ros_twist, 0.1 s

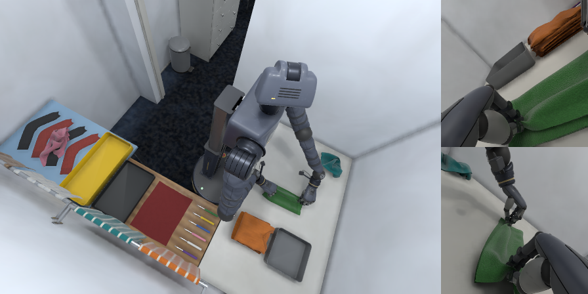R 346 -54 825, 34 3 -94, 94 6 34, 1, tips 13 37 124, 22 53 126, 4 53 128, -13 47 122, -28 49 110. L 551 -7 811, 6 -30 -95, -19 93 -31, 0, tips 16 -39 125, 22 -50 126, 4 -49 126, -13 -47 122, -28 -49 109. Base. Camera 48 -497 2085, -10 38 -92, 85 51 12

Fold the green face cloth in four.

right_twist: {linear: {x: 0.000, y: 0.000, z: 0.000}, angular: {x: 0.00, y: 0.00, z: 0.00}}
right_gripper: {position: 0.000}
right_thumb: {thumb_x: 0.000, thumb_y: 0.000, thumb_z: 0.000}
right_index: {index_x: 0.000, index_y: 0.000, index_z: 0.000}
right_middle: {middle_x: 0.000, middle_y: 0.000, middle_z: 0.000}
right_ring: {ring_x: 0.000, ring_y: 0.000, ring_z: 0.000}
right_little: {little_x: 0.000, little_y: 0.000, little_z: 0.000}
left_twist: {linear: {x: 0.000, y: 0.000, z: 0.000}, angular: {x: 0.00, y: 0.00, z: 0.00}}
left_gripper: {position: 0.000}
left_thumb: {thumb_x: 0.000, thumb_y: 0.000, thumb_z: 0.000}
left_index: {index_x: 0.000, index_y: 0.000, index_z: 0.000}
left_middle: {middle_x: 0.000, middle_y: 0.000, middle_z: 0.000}
left_ring: {ring_x: 0.000, ring_y: 0.000, ring_z: 0.000}
left_little: {little_x: 0.000, little_y: 0.000, little_z: 0.000}
cmd_vel: {linear: {x: 0.000, y: 0.000}, angular: {z: 0.00}}
